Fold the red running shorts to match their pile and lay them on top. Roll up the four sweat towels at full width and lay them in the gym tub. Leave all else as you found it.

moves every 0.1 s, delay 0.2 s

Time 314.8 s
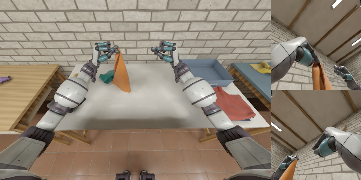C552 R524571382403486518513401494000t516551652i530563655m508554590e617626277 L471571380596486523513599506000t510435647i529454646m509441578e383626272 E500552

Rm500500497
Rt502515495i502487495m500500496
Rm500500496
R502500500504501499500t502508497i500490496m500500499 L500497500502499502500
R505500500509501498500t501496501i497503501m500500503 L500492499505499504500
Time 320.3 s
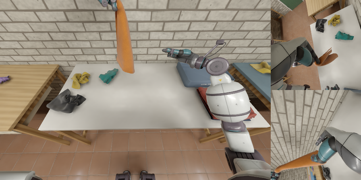C552 R542573382403481515504546589029t521524653i522592655m508555593e618636255 L477525380553585505578450537000t511434646i529456645m509441578e391490314 E500552

R499502500518504498500 L500500500506508502500e498483489
R500502500516504498500 L499500500504507501500e497490492
R500499500510502499500 L499498500t513488496i501503498
R500501500504501500500 L500501500501501500500t512492498i500500501
R500500501 Lt512498501i499494504m500502499
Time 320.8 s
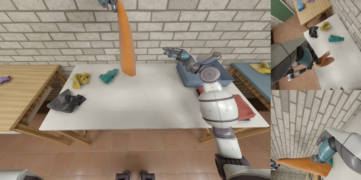C552 R542574382403480515512517598029t521524653i522592655m508555593e610642251 L477525381550587505585450518000t511434646i529456645m509441578e391484310 E500552

Lt511501502i498491504
Lm500502500
hold
hold
R499499499 L499499499i498492505
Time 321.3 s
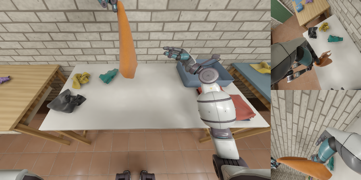C552 R542574382403479515513513598029t521524653i522592655m508555593e609643250 L477526381550587505585450517000t511435646i529455646m509442578e391483310 E500552

hold
hold
hold
hold
hold
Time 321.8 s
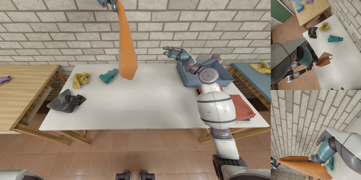C552 R542574382403479515513513598029t521524653i522592655m508555593e609643250 L477525380550587505585450517000t511435647i529454647m509442578e391483310 E500552

hold
hold
hold
hold
hold
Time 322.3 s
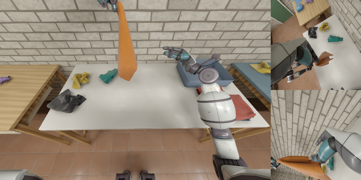C552 R542574382403479515512513598029t521524653i522592655m508555593e609643250 L477525380550587505585450517000t511435647i529454647m509442578e391483310 E500552

hold
hold
hold
hold
hold
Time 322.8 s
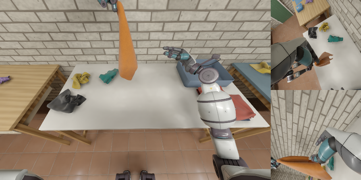C552 R542574382403479515512513598029t521524653i522592655m508555593e609643250 L477525380550587505585450517000t511435647i529454647m509442578e391483310 E500552

hold
hold
hold
hold
hold
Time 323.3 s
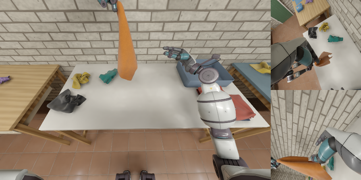C552 R542574382403479515512513598029t521524653i522592655m508555593e609643250 L477525380550587505585450517000t511435647i529454647m509442578e391483310 E500552

hold
hold
hold
hold
hold
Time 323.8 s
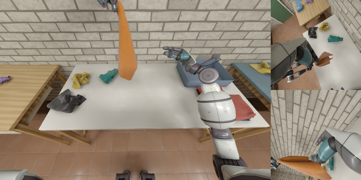C552 R542574382403479515512513598029t521524653i522592655m508555593e609643250 L477525380550587505585450517000t511435647i529454647m509442578e391483310 E500552

hold
hold
hold
hold
hold
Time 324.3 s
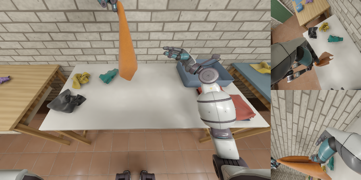C552 R542574382403479515512513598029t521524653i522592655m508555593e609643250 L477525380550587505585450517000t511435647i529454647m509442578e391483310 E500552

hold
hold
hold
hold
hold
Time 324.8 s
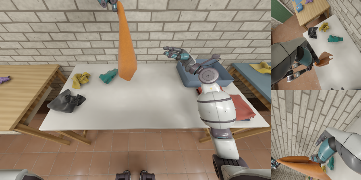C552 R542574382403479515512513598029t521524653i522592655m508555593e609643250 L477525380550587505585450517000t511435647i529454647m509442578e391483310 E500552

hold
hold
hold
hold
hold
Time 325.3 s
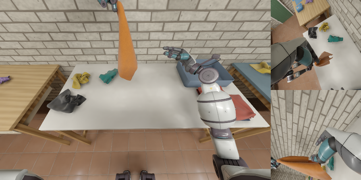C552 R542574382403479515512513598029t521524653i522592655m508555593e609643250 L477525380550587505585450517000t511435647i529454647m509442578e391483310 E500552

hold
hold
hold
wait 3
L501500501502504500500e499495496
L501500501504507499500e497492493
